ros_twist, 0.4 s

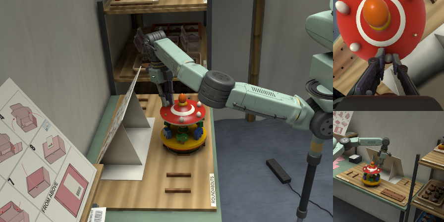R 636 -401 194, -8 14 -99, 89 46 0, 16. Base. Camera 933 808 916, -20 -83 -53, -96 27 -6

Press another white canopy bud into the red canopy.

twist: {linear: {x: 0.000, y: 0.002, z: 0.001}, angular: {x: 0.01, y: 0.00, z: 0.00}}
gripper: {position: 0.032}
cmd_vel: {linear: {x: 0.000, y: 0.000}, angular: {z: 0.000}}
